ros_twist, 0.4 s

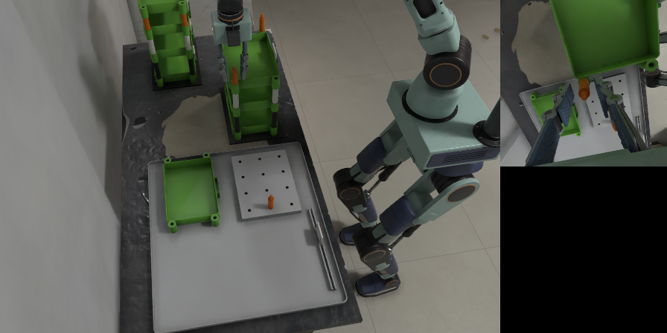R 551 -164 288, -1 -1 -100, -100 0 1, 38. Base. Camera 653 800 1128, -9 -60 -80, -99 16 -1

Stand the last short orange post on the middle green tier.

twist: {linear: {x: -0.006, y: 0.030, z: 0.111}, angular: {x: 0.00, y: 0.00, z: 0.00}}
gripper: {position: 0.038}
cmd_vel: {linear: {x: 0.000, y: 0.000}, angular: {z: 0.000}}
